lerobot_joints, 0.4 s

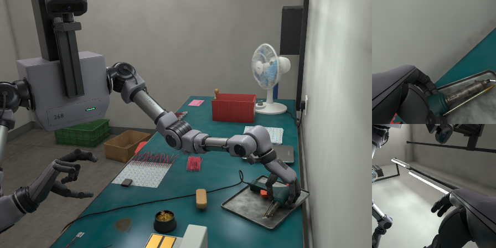R joints 30 24 96 126 -69 -83, 561 -134 265, 39 89 -23, -27 35 90, 72, tips 15 3 124, 24 90 126, 5 90 125, -11 40 66, -27 38 59. L joints 48 15 54 4 -67 19, 707 440 29, 3 -8 -100, -90 -43 1, 42, tips 15 -14 124, 22 -68 126, 5 -72 126, -13 -75 121, -34 -74 109. Torso joints 332. Base. Camera 1325 -371 683, -76 54 -35, 59 81 -4
{"right_j1.pos": 30.0, "right_j2.pos": 24.0, "right_j3.pos": 95.9, "right_j4.pos": 126.4, "right_j5.pos": -68.7, "right_j6.pos": -82.9, "right_grip.pos": 75, "right_thumb_x.pos": 15.1, "right_thumb_y.pos": 3.4, "right_thumb_z.pos": 124.4, "right_index_x.pos": 24.4, "right_index_y.pos": 89.9, "right_index_z.pos": 125.8, "right_middle_x.pos": 5.0, "right_middle_y.pos": 90.4, "right_middle_z.pos": 125.1, "right_ring_x.pos": -11.3, "right_ring_y.pos": 39.7, "right_ring_z.pos": 65.9, "right_little_x.pos": -27.0, "right_little_y.pos": 37.6, "right_little_z.pos": 59.5, "left_j1.pos": 48.1, "left_j2.pos": 14.9, "left_j3.pos": 54.3, "left_j4.pos": 3.9, "left_j5.pos": -66.7, "left_j6.pos": 18.9, "left_grip.pos": 43, "left_thumb_x.pos": 15.5, "left_thumb_y.pos": -13.7, "left_thumb_z.pos": 124.2, "left_index_x.pos": 22.4, "left_index_y.pos": -68.2, "left_index_z.pos": 125.7, "left_middle_x.pos": 5.0, "left_middle_y.pos": -72.3, "left_middle_z.pos": 125.7, "left_ring_x.pos": -13.3, "left_ring_y.pos": -74.9, "left_ring_z.pos": 121.1, "left_little_x.pos": -33.8, "left_little_y.pos": -74.4, "left_little_z.pos": 109.0, "t1.pos": 331.8, "forward.pos": 0.0, "left.pos": 0.0, "turn_left.pos": 0.0}

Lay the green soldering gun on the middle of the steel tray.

{"right_j1.pos": 30.0, "right_j2.pos": 24.0, "right_j3.pos": 95.9, "right_j4.pos": 126.4, "right_j5.pos": -68.7, "right_j6.pos": -82.9, "right_grip.pos": 75, "right_thumb_x.pos": 15.2, "right_thumb_y.pos": 2.7, "right_thumb_z.pos": 124.6, "right_index_x.pos": 24.5, "right_index_y.pos": 89.8, "right_index_z.pos": 125.8, "right_middle_x.pos": 5.0, "right_middle_y.pos": 90.3, "right_middle_z.pos": 125.4, "right_ring_x.pos": -11.4, "right_ring_y.pos": 39.8, "right_ring_z.pos": 65.5, "right_little_x.pos": -27.2, "right_little_y.pos": 37.7, "right_little_z.pos": 59.3, "left_j1.pos": 48.1, "left_j2.pos": 14.9, "left_j3.pos": 54.5, "left_j4.pos": 3.9, "left_j5.pos": -66.7, "left_j6.pos": 19.0, "left_grip.pos": 46, "left_thumb_x.pos": 15.5, "left_thumb_y.pos": -12.5, "left_thumb_z.pos": 124.2, "left_index_x.pos": 22.4, "left_index_y.pos": -69.3, "left_index_z.pos": 125.7, "left_middle_x.pos": 5.0, "left_middle_y.pos": -73.3, "left_middle_z.pos": 125.8, "left_ring_x.pos": -13.3, "left_ring_y.pos": -75.9, "left_ring_z.pos": 121.2, "left_little_x.pos": -33.8, "left_little_y.pos": -75.4, "left_little_z.pos": 109.0, "t1.pos": 331.8, "forward.pos": -0.2, "left.pos": 0.1, "turn_left.pos": 0.0}
